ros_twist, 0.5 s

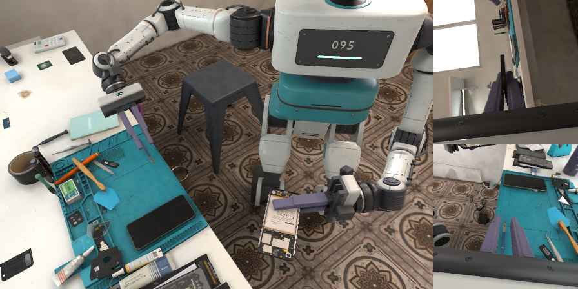R 323 -495 59, 58 57 -58, 70 -72 -1, 21. L 463 -108 51, 29 -96 0, 0 0 -100, 8. Camera 814 -131 640, -65 -20 -73, -21 97 -8

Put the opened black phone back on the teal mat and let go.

right_twist: {linear: {x: 0.064, y: 0.129, z: 0.080}, angular: {x: -0.12, y: 0.32, z: -0.58}}
right_gripper: {position: 0.068}
left_twist: {linear: {x: 0.000, y: 0.000, z: 0.000}, angular: {x: 0.00, y: 0.00, z: 0.00}}
left_gripper: {position: 0.000}
